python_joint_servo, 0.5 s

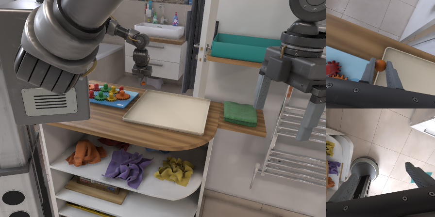R joints -30 137 33 101 -74 38 132, 476 -436 414, 0 0 -100, 0 -100 0, 110. L joints 74 72 -94 99 -71 -34 1, 450 610 90, 19 40 -90, 91 -42 0, 25. Torso joints 790. Base. Camera 140 -755 619, 28 85 -45, 96 -28 6
right.servo_j([-0.520, 2.396, 0.579, 1.760, -1.300, 0.655, 2.302])
right.gripper.move(0.110)
left.servo_j([1.289, 1.260, -1.648, 1.720, -1.244, -0.593, 0.013])
left.gripper.move(0.025)
torso.move(0.790)
base.move(0.000, 0.000, 0.000)

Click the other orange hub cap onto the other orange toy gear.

left.servo_j([1.176, 1.592, -1.660, 1.948, -1.086, -0.617, -0.058])
left.gripper.move(0.012)
